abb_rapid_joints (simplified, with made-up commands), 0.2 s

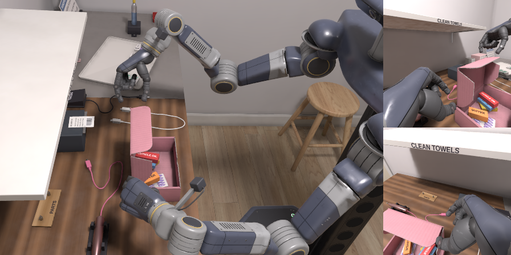R joints 13 68 -19 70 45 -90 31, 646 -94 223, -5 56 -83, 100 3 -4, 31, tips 15 15 124, 15 79 125, 7 43 74, -10 41 66, -21 39 59. L joints 24 48 -11 68 74 -80 -19, 622 155 143, 2 -73 -68, -85 34 -39, 11, tips 15 -28 124, 15 -64 126, 7 -44 74, -10 -40 66, -21 -39 59. Torso joints 463. Base. Camera 622 748 904, -13 -72 -68, -99 9 10
T_ROB_R: MoveAbsJ [13.2,67.8,-19.3,69.9,44.8,-90.2,30.9], v10, fine, tool0;
T_ROB_R: g_MoveTo 31.3;
T_ROB_R: Set_thumb [14.9,14.9,124.1];
T_ROB_R: Set_index [15.2,79.0,125.2];
T_ROB_R: Set_middle [6.6,43.4,73.8];
T_ROB_R: Set_ring [-10.0,40.7,65.5];
T_ROB_R: Set_little [-21.5,38.8,59.1];
T_ROB_L: MoveAbsJ [24.1,47.6,-10.8,68.3,73.6,-80.0,-18.9], v10, fine, tool0;
T_ROB_L: g_MoveTo 10.6;
T_ROB_L: Set_thumb [15.2,-28.2,124.4];
T_ROB_L: Set_index [15.1,-63.8,125.5];
T_ROB_L: Set_middle [6.7,-43.7,74.4];
T_ROB_L: Set_ring [-9.5,-39.9,65.8];
T_ROB_L: Set_little [-20.9,-39.0,59.3];
Set_torso [463.2];
Set_base [0.0,0.0,0.0];

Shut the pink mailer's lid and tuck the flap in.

T_ROB_R: MoveAbsJ [8.8,74.4,-24.7,66.3,39.6,-93.7,32.8], v150, fine, tool0;
T_ROB_R: g_MoveTo 31.7;
T_ROB_R: Set_thumb [15.0,14.5,124.1];
T_ROB_R: Set_index [15.2,79.3,125.2];
T_ROB_R: Set_middle [6.6,43.4,73.9];
T_ROB_R: Set_ring [-10.0,40.7,65.7];
T_ROB_R: Set_little [-21.2,38.9,59.2];
T_ROB_L: MoveAbsJ [24.5,48.2,-11.1,67.1,76.2,-82.1,-32.2], v40, fine, tool0;
T_ROB_L: g_MoveTo 5.7;
T_ROB_L: Set_thumb [15.2,-29.2,124.4];
T_ROB_L: Set_index [15.1,-64.8,125.5];
T_ROB_L: Set_middle [5.7,-43.7,74.4];
T_ROB_L: Set_ring [-10.5,-39.9,65.8];
T_ROB_L: Set_little [-20.9,-39.0,60.3];
